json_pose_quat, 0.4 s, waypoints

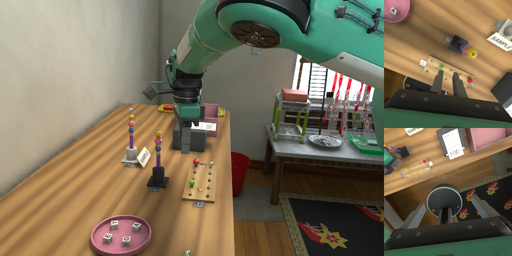R 479 -139 352, 0 0 -100, 0 -100 0, 110. L 617 91 115, 0 -1 -100, 44 -90 1, 22. Base. Camera 414 770 414, 25 -91 -33, -96 -28 5
{"right": {"position": [0.479, -0.139, 0.352], "rotation": [0.002, 1.000, 0.000, -0.001], "gripper": 0.110}, "left": {"position": [0.617, 0.091, 0.115], "rotation": [0.003, 0.974, 0.228, 0.001], "gripper": 0.022}, "base": [0.000, 0.000, 0.000]}

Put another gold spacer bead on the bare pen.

{"left": {"position": [0.565, 0.107, 0.052], "rotation": [0.003, 0.996, 0.091, -0.003]}}
